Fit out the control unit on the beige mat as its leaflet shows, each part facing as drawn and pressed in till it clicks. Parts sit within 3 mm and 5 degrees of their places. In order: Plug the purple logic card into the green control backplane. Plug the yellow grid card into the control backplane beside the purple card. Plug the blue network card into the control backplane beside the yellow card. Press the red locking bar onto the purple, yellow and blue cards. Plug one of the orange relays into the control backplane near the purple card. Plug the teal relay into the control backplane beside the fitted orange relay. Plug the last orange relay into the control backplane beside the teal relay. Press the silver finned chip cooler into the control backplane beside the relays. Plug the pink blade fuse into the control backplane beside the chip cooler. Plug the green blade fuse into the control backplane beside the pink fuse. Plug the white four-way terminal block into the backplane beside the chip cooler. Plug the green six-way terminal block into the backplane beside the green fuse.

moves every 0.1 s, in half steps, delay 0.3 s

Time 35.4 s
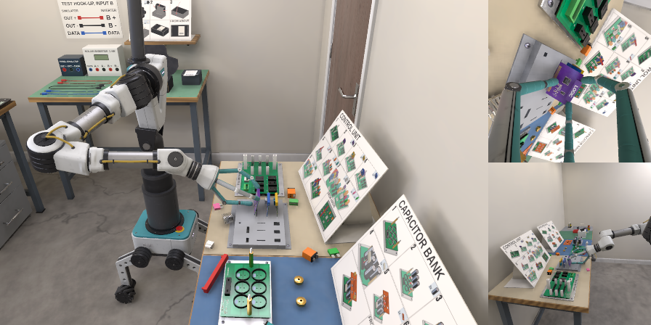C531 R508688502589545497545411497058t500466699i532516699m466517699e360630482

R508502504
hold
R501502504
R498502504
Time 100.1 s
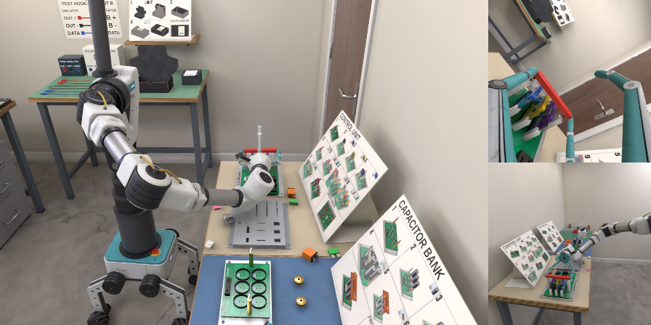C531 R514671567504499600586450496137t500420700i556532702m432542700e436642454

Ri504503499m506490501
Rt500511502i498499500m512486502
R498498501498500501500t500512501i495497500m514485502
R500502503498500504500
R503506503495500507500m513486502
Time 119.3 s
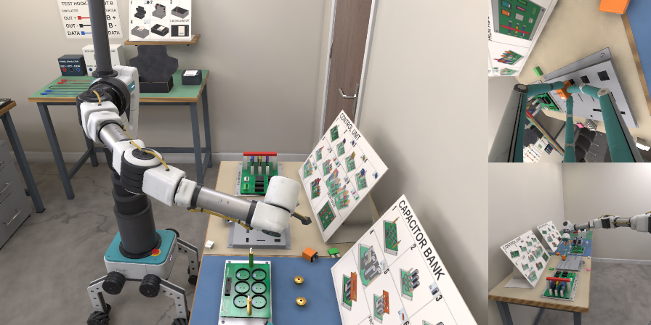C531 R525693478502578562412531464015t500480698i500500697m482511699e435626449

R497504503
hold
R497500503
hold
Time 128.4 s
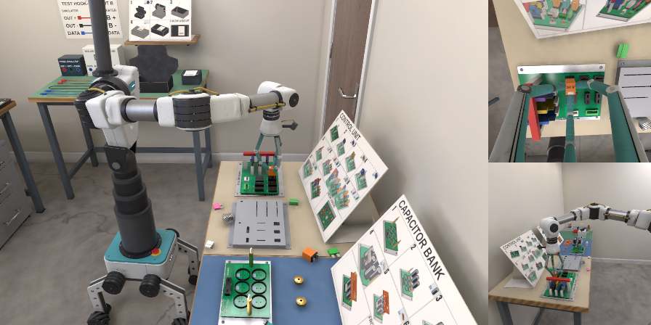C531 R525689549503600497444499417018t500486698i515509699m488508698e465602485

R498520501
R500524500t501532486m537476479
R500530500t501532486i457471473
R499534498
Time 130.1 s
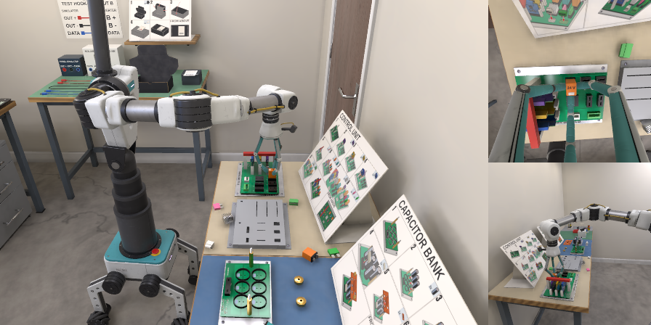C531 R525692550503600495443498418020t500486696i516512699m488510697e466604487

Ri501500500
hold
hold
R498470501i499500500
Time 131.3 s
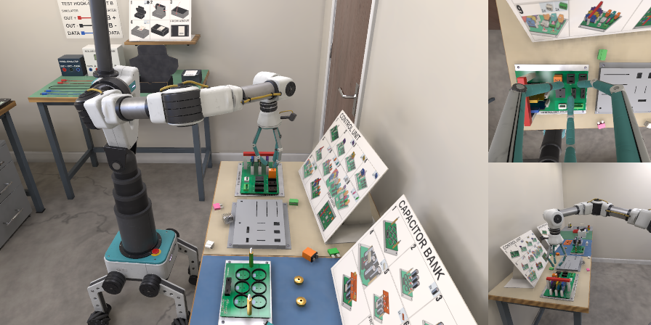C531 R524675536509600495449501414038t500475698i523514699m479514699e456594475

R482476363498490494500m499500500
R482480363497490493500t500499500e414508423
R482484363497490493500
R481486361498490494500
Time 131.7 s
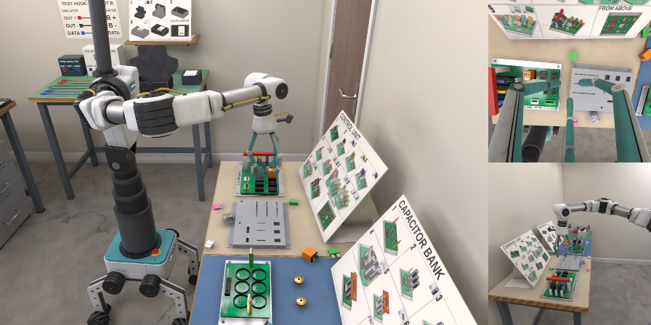C531 R522670515514599495455502411043t500472699i524514700m476515700e446594462

R482490360498490494500
R484492359498492494500
R484494359497492493500
R483496362497492493500
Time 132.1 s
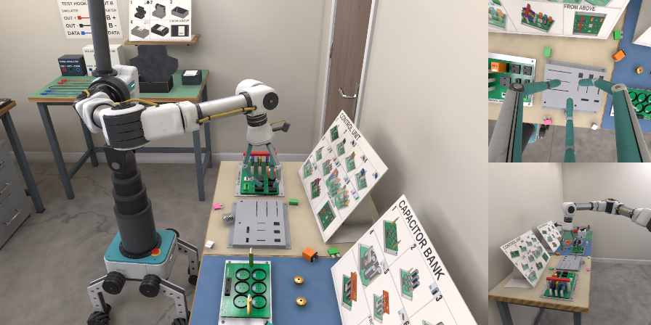C531 R519667488519598495461503408044t500472699i525514700m476514700e428597447

R483498362497492493500e432522467
R483500362498492494500
R482502360496492495500
R482504360495492494500
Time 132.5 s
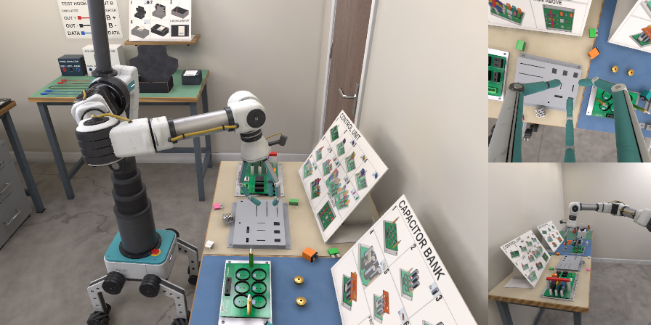C531 R516667463523597495466503406044t500472699i525514700m476514700e415602440

R483508362497490493500
R483510362497490493500
R483512362497490493500
R485514360495492491500
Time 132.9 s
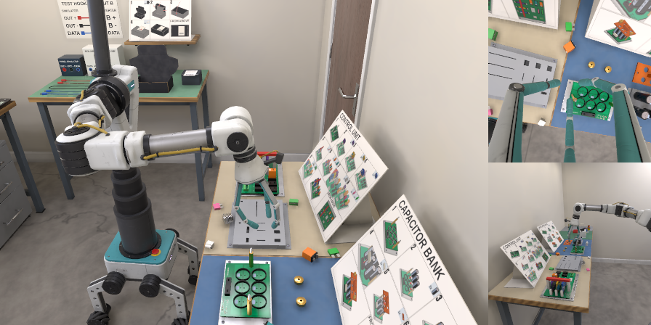C531 R514668439527596495471503404044t500472699i525514700m476514700e405606436

R486518362495490491500
R486524362494490492500
R489530365494488492500e511512501
R491538368494488489500e519514505
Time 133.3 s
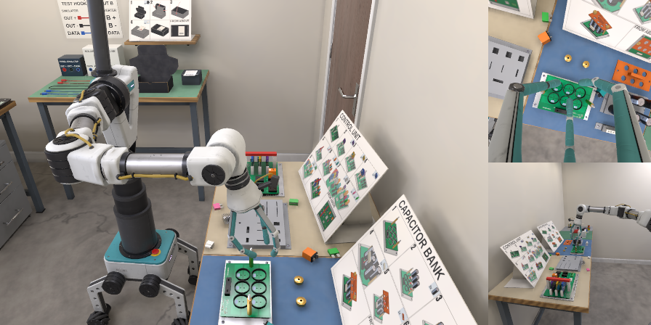C531 R512670418530595495476503403044t500472699i525514700m476514700e402608435

R493546377493486488500
R498554402493488488500
R499558432492490491500
R501540466
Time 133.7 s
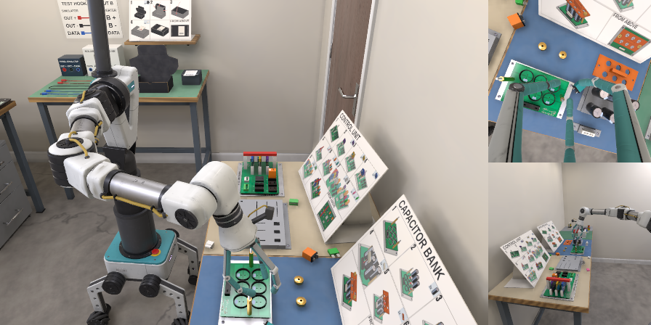C531 R511676394535593496483502401044t500472699i525514700m475514700e402611435

R500518487
hold
hold
hold
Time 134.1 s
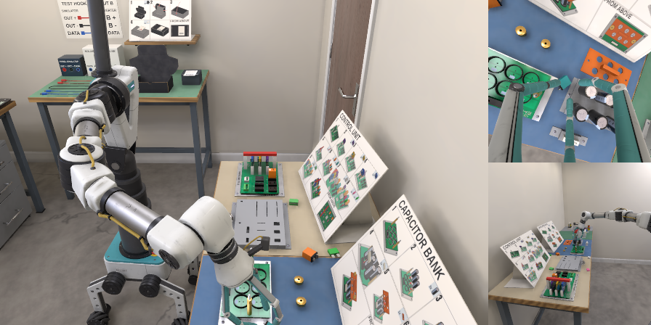C531 R511686382540592495489499401044t500472699i525514700m475514700e406615435

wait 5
R497496505
R496496508
hold
hold
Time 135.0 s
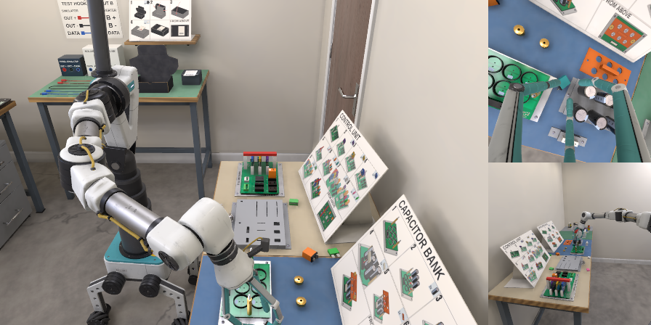C531 R511686382540591494489499401044t500472699i525514700m475514700e406615435

hold
R505506506
R512518506501500502500
R518528506503498503500
R518532506
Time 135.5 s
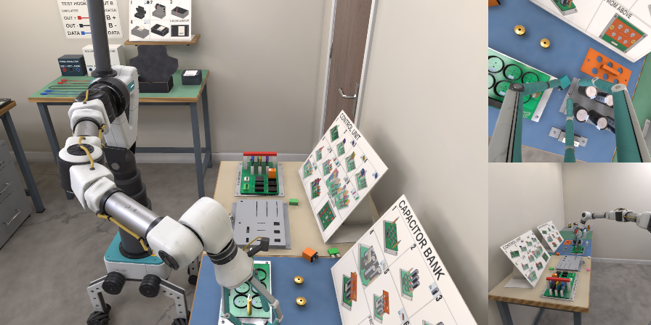C531 R511686382540591494489499401044t500472699i525514700m475514700e405615435

R518530506
R515530506
R515532503500500500500
R514530504
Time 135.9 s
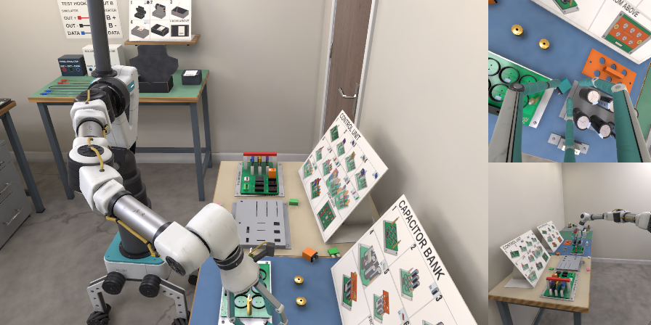C531 R514690383539592496489500401044t500472699i525514700m475514699e410617437

R508522504
R503510503t500502500i498499500m502498500
Rt500508500i493496500m507496500
Rt500501500i498499500m502499500
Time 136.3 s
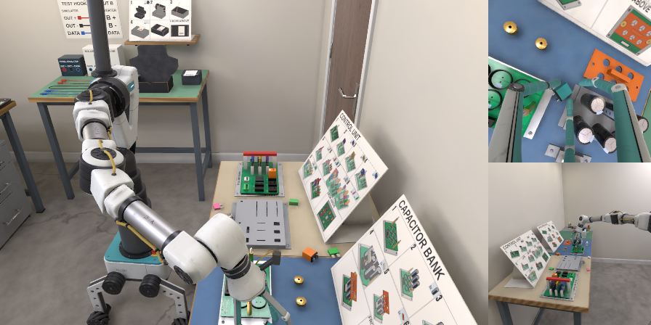C531 R517697383539592496490500401044t500472699i525514700m475514700e416621439

Rt500505499i492495498m508496498
Rt500504500i497498500m504498500
Rt500504500i497498500m503498500
R497496505t500501500i499500500m502497499
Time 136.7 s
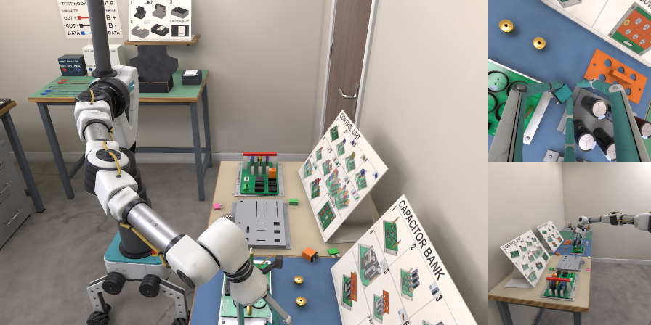C531 R518698383539592496490500401035t500476699i520512699m480512699e417621439

Rt500504498i494497498m508493497
Rt500509497i489494496m513491495
hold
Rt500511497i493496498m511489496
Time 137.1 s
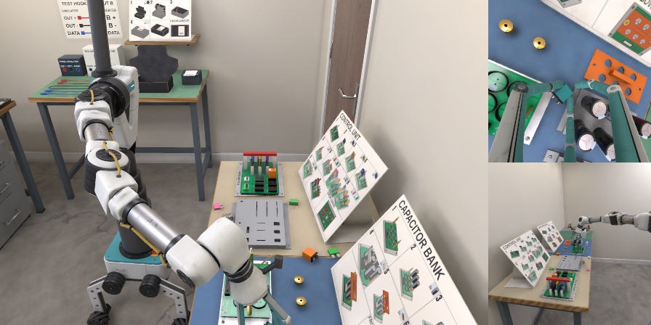C531 R518698383539592496490500401028t500478699i516509699m483511699e417621439

Rm508487496
Rt500511497i497498499
Rm508486496
hold
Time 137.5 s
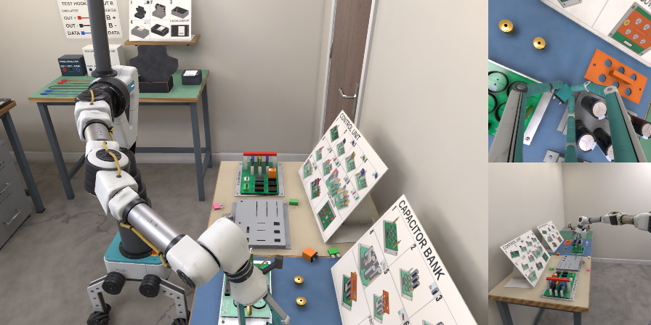C531 R518698383539592496490500401019t500479699i507504696m487512698e417621439

hold
R484472505
R476446509500502500500i499500500m508485496
R475418520500508503500
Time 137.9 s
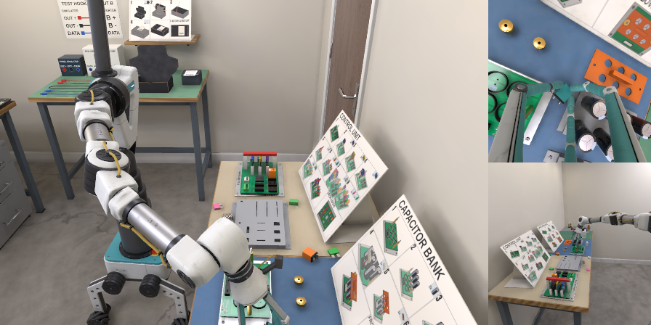C531 R518698383539592496490500401018t500479699i506504695m485512699e417621439

R483408537499518506500
R495410571500530510500
R502418601500542513500
R507432626499546514500i501500500m509484495e494454502
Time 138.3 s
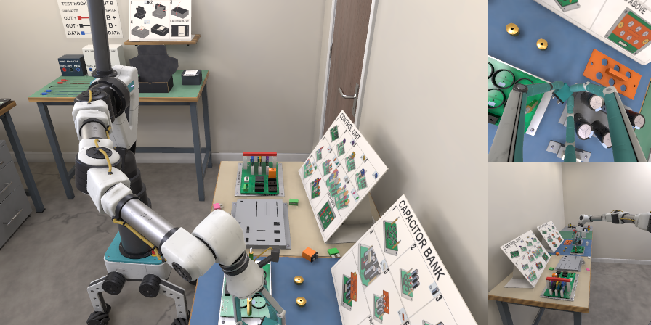C531 R515690384538592495487500401018t500479699i505504695m484511699e410615437

R507448636497546513500e507460505
R508462643498542510500i498498499m510486495e517464512
R506472644496538508500
R507480646496536508500
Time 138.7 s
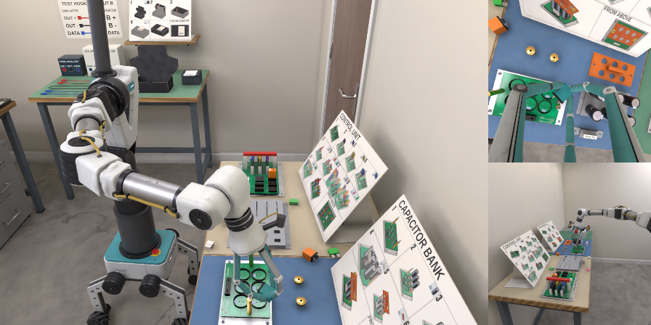C531 R515677400530595487465498406019t500479699i506504695m484510699e408607436

R509488647497536505500i500501501m510485495
R509494647497534505500
R507498646495534504500
R507504646494534505500e571470540
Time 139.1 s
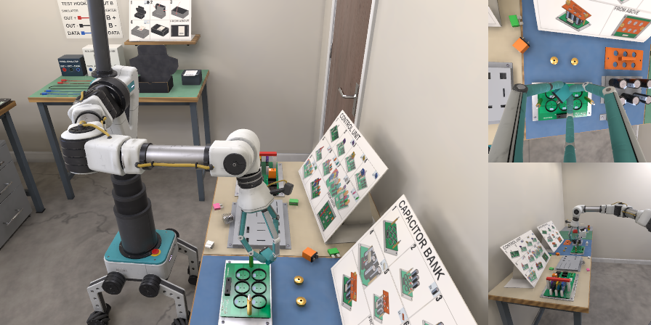C531 R517673424521595478445493417018t500479699i504503695m484510699e412602439

R507510646493534503500
R509516645493534503500
R509522645491536502500
R509530642491538502500
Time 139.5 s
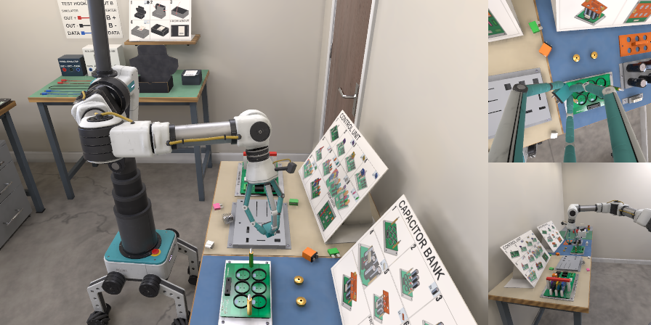C531 R518673448514595472429489430018t500479699i505503696m484510699e424597445

R508538640490540500500
R507552633487544500500
R507564620486546499500t500510498i500499500e598520596
R506574593486540499500
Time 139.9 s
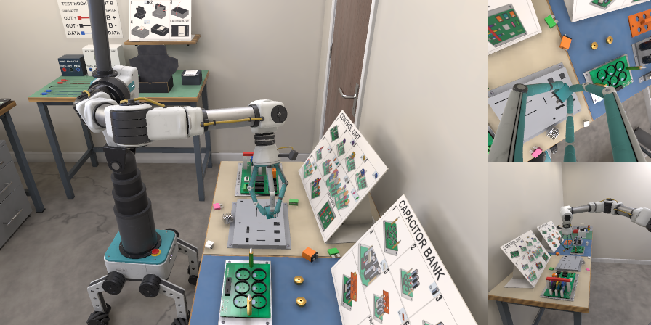C531 R520678472506593464416485447018t500479699i505503696m484510699e441595457

R503570562489530496500
R500548531
R499522511
R497506503499502498500
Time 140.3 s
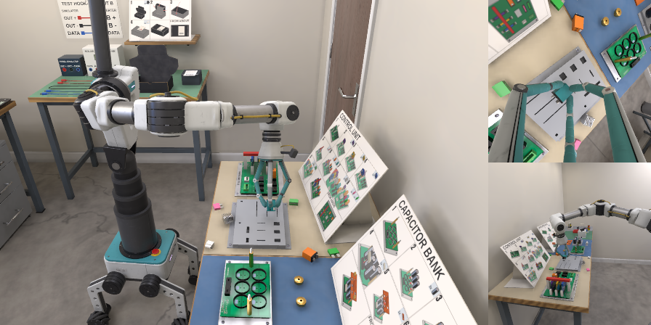C531 R521687489497590457407482469018t500478699i505503696m484510699e453598469

hold
hold
hold
hold
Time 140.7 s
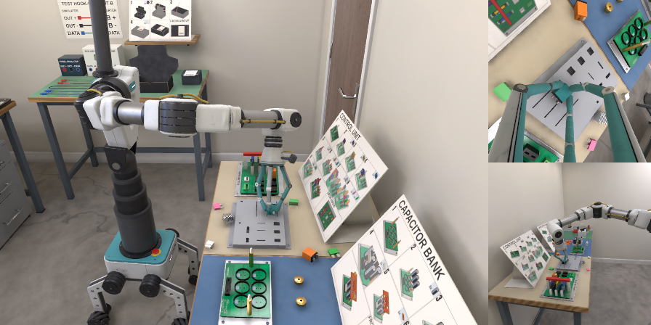C531 R521694493495589455404482476018t500478699i505503696m483510699e457601473

hold
hold
R500496500
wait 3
R500500503498500504500i501500500m509487495
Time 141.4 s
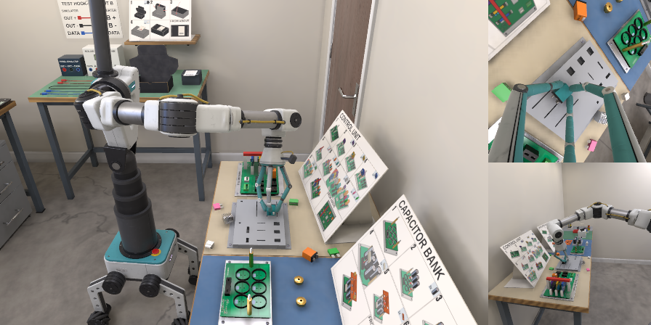C531 R521694492495589455404482476018t500478699i505503696m483510699e457601473

R500502503497500505500t500509498i503501501m508488496
Rm508489496
Rt500508498i501501500m508490496
R497498503i500501500
Ri501501500m507491497
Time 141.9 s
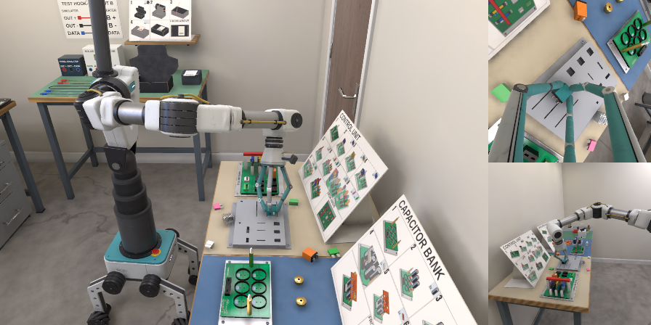C531 R521694492493589454405481477019t500478699i506503696m483510699e458601474

Rt500507498
hold
Rt500504499m503495499
R498498501t500501500i499500500m500499500
Rt500499500i501500500m499500500
